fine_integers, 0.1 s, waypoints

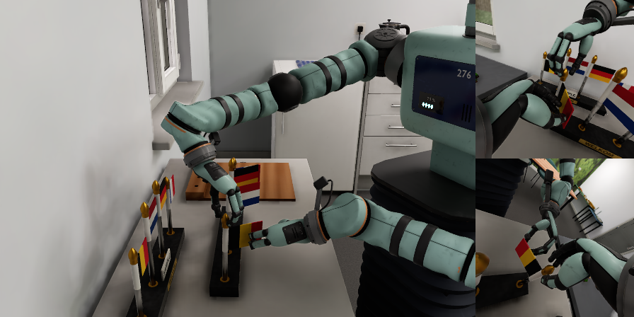R 583 -61 169, 0 0 -100, -35 94 0, 26, tips 12 20 105, 20 58 105, 5 58 105. L 516 -43 116, 19 -83 -53, -98 -22 0, 13, tips 12 -26 105, 18 -52 105, 4 -52 105. Base. Camera 841 601 589, -37 -85 -38, -92 40 -1
58262,-6142,16921,5634,-30856,35,2570,1224,1987,10473,2046,5799,10480,529,5834,10531,51573,-4346,11636,18110,-14444,10021,1323,1241,-2625,10450,1773,-5225,10507,351,-5193,10518,0,0,0

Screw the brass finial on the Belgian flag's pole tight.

58288,-6058,16909,5610,-30854,69,1855,1224,2587,10473,2046,5399,10580,529,5334,10531,51571,-4281,11614,18136,-14449,10006,1386,1281,-2695,10464,1775,-5229,10506,353,-5209,10525,-9,20,11
